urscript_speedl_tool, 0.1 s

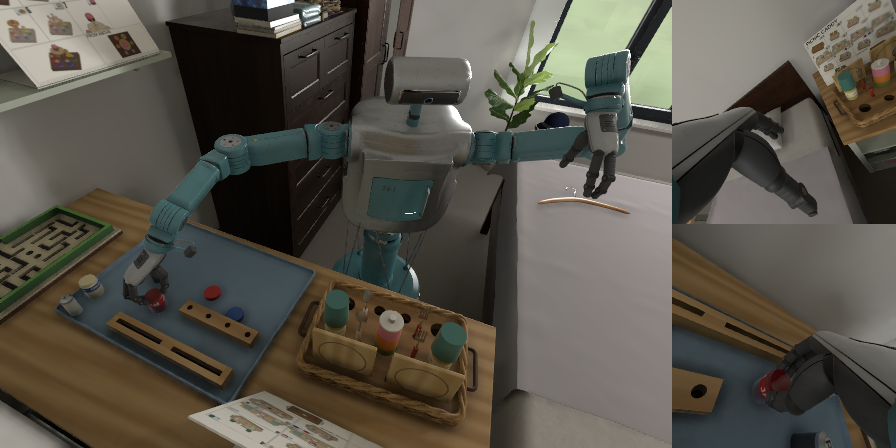R -442 716 517, 0 100 0, -74 0 -67, 32, tips 15 23 124, 21 70 125, 3 70 125. L 556 384 623, 0 100 0, 3 0 100, 96, tips 15 12 123, 21 -106 124, 4 -106 125. Base. Camera 778, 3 66 75, 100 -4 0

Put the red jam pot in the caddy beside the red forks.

speedl(in_tool([0.002, -0.005, -0.090, 0.00, 0.00, 0.00]), a=5) # right
rq_move(211) # right
set_thumb([0.000, 0.013, 0.000]) # right
set_index([0.000, 0.000, 0.000]) # right
set_middle([0.000, 0.000, 0.000]) # right
speedl(in_tool([0.000, 0.000, 0.000, 0.00, 0.00, 0.00]), a=5) # left
rq_move(0) # left
set_thumb([0.000, 0.000, 0.000]) # left
set_index([0.000, 0.000, 0.000]) # left
set_middle([0.000, 0.000, 0.000]) # left
set_base([0.000, 0.000, 0.00])
